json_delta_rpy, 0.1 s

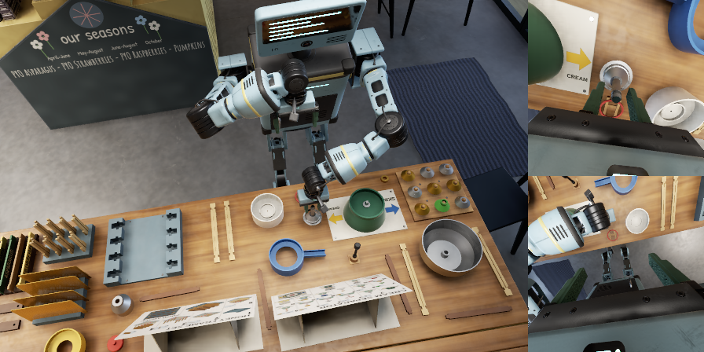R 357 -78 494, 0 0 -100, 0 -100 0, 110. L 439 -35 86, 0 0 -100, 1 -100 0, 40. Base. Camera 1189 -226 1469, -56 2 -83, 15 98 -8

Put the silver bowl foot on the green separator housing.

{"left": {"position": {"x": -0.2, "y": -0.2, "z": -0.4}, "rotation": {"roll": 0.1, "pitch": 0.2, "yaw": 0.5}}}
